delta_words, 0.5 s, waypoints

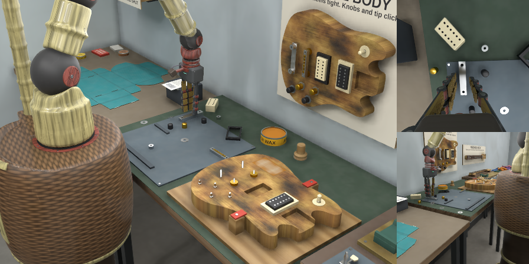R -45 828 1728, -3 100 3, 58 4 -81, 34. Base. Camera 1695, -1 47 88, 100 2 0

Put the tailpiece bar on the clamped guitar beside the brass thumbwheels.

R left 1 down 15 tipnear 2 B500500500
